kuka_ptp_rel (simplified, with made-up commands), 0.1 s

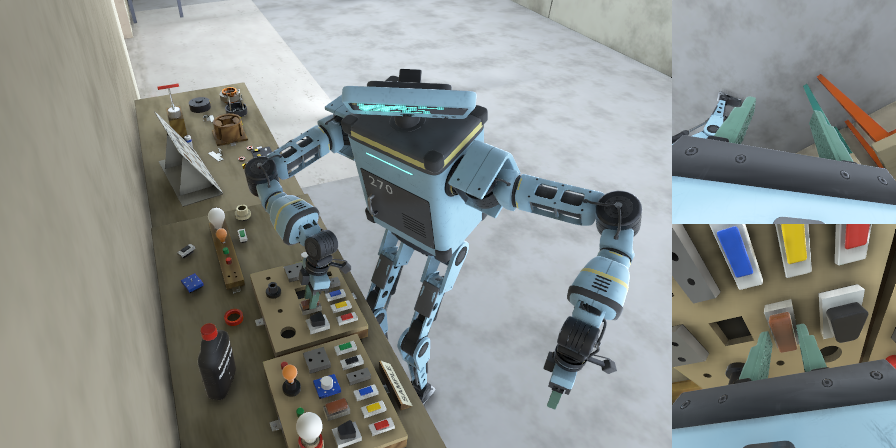R joints 97 14 -101 99 -112 84 114, 442 -25 92, 18 -9 -98, 44 90 0, 32. L joints 66 106 -80 99 96 -60 96, 249 646 108, 0 1 -100, 97 24 0, 68. Torso joints 480. Base. Camera 1151 802 1258, -55 -55 -63, -70 72 -2

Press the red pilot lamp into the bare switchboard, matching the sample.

R: PTP_REL {A1 0.38, A2 0.17, A3 0.29, A4 0.40, A5 0.37, A6 0.37, A7 0.04}
R: GRIP(38.1)
